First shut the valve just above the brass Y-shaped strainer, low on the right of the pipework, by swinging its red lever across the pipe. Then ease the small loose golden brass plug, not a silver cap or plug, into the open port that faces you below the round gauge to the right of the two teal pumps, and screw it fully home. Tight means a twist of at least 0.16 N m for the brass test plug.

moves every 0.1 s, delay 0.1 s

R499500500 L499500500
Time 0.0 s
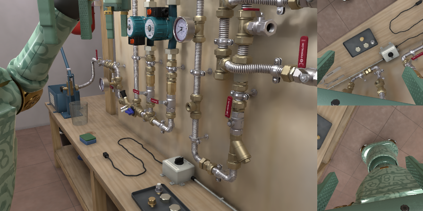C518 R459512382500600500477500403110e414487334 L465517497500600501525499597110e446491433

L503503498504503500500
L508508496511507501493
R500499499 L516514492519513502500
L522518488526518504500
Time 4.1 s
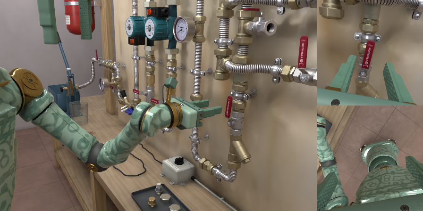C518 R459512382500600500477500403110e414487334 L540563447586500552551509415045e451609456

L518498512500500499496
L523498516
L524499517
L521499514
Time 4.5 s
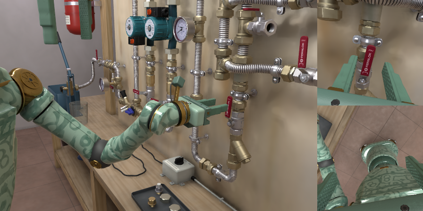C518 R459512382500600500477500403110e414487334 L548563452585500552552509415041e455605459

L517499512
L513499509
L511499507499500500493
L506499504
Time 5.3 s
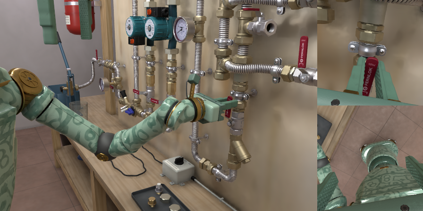C518 R459512381500600500477500403110e414487334 L556562457586500551551509414017e457602461

L499499500501500500500
L501500497505500502500
L503500494510500505500
L506502489517500510500
L508504485522500514500
L509506484524500515500
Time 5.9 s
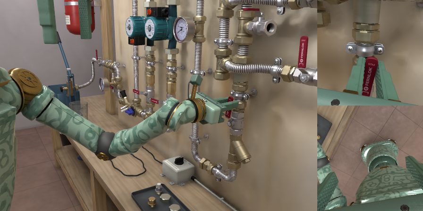C518 R459512382500600500477500403110e415487334 L557563455585500552550526418018e459600460

L509508484524501515500
L509510484524501515500e505494499
L509512484524501515500e505494500
L508514486524501515500
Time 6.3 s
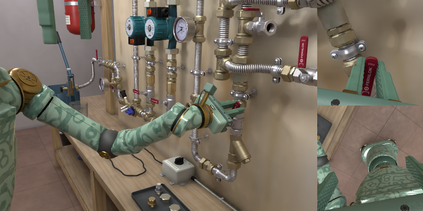C518 R459512382500600500477500403110e415487334 L560565450585499553542560432018e461597459

L507515487524501516500
L506517488524501516500
L506518490524501516500
L505519491524501516500
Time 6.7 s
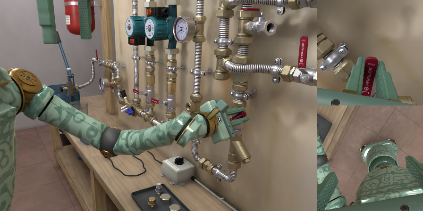C518 R459512382500600500477500403110e414487334 L563570445585499552528585456018e462596458

L504520493524501516500
L503521495524500515500
L501521496524500515500
L500520498523500515500
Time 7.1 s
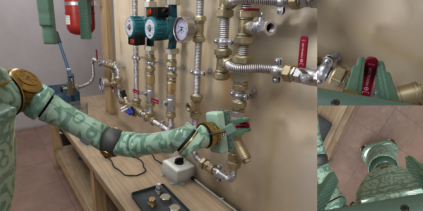C518 R459512381500600500477500403110e414487334 L564577443585499552510599487018e462597457

L500519500521500514500
L499516501516500512500
L499512501511500509500
L499509501507500506500e500499504
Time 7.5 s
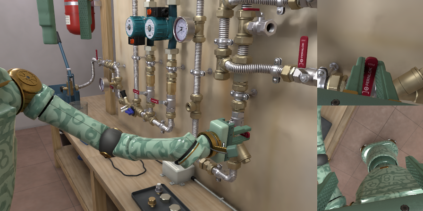C518 R459512381500600500477500403110e414487334 L565582442586499551494599512018e462597458

hold
hold
hold
L499507501501500502524
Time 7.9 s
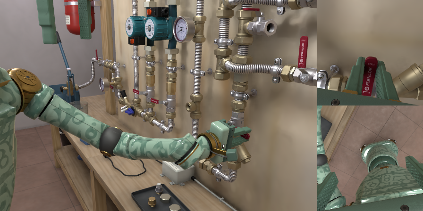C518 R459512381500600500477500403110e415487334 L565583442586499551492599515018e462597459

hold
hold
hold
L492498495
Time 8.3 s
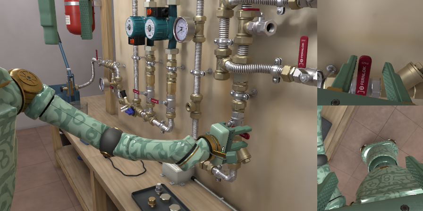C518 R459512382500600500477500403110e414487335 L564584443586500551491598515042e461597459

L481499489
L472500483
L469499481
L475499485
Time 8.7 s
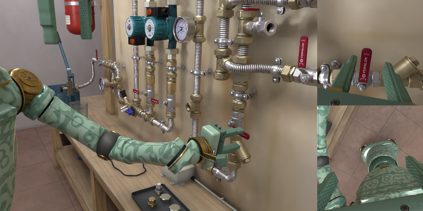C518 R459512382500600500477500403110e414487334 L555584437586500551490598516042e458602459

L487500493
hold
hold
hold
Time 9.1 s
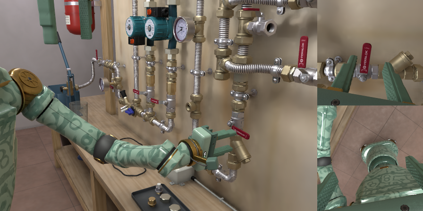C518 R459512382500600500477500403110e414487334 L552584435586500551490598516042e457603459

hold
hold
L499500499
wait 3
R500503500 L500503499e497507494
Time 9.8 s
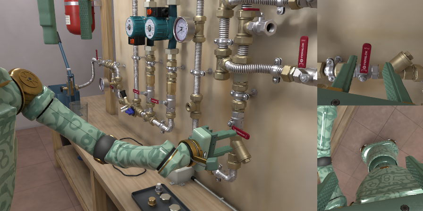C518 R459512382500600500477500403110e414487334 L551585435586500551490598516042e457603458

R502510499e504510497 L501511499e490525482
R502518499500500501500e507518495 L501521499501500501500e486541473
R502523499e508521494 L500524500e485546472
R499520500e505520494 L499519500e488541473
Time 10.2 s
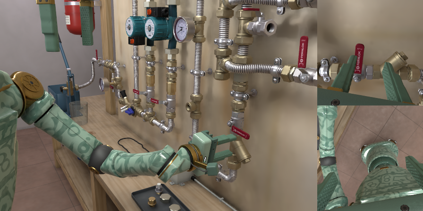C518 R460517381499600500477500403110e417494332 L552591434586501551489598516042e452617449

R496512501500500499500e502514496 L497510501e489530474
R495503501 L497501501e491516479
Le494504489
L499498500500500499500
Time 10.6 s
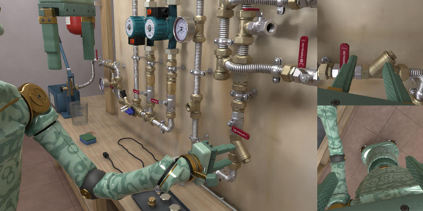C518 R459522381500600500477500403110e417497331 L552595435586501551489598516042e448625441

hold
hold
L495506507492496499500
L490513516484491499500
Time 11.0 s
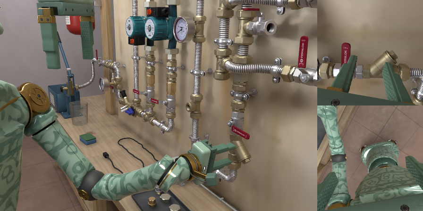C518 R459522381500600500477500403110e418497331 L552595435586501552490598515042e448625441

L485522525476486499500
L480528530470482500500
L476530533467480501500
L474530534467480502500
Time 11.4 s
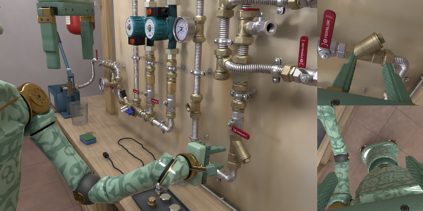C518 R459522381500600500477500403110e418497331 L545605446573522565492597477042e445626435

L472531534468480502500
L470531534468480503500
L468530532469479504500
L466529531470478505500
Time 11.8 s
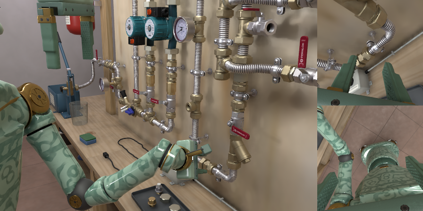C518 R459522381500600500477500403110e418497331 L533618460553555565502576435042e443626430

L464529530471478506500
L463529529472477506500
L461529527473475506500
L461529524473474506500e510493499
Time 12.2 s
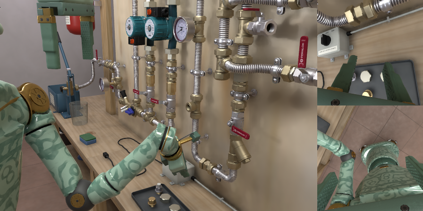C518 R459522381500600500477500403110e418497331 L518630472529582549522544413042e445624427

L461529521474472506500
L461529517475471506500
L464530511476469505500
L469530506477469504500
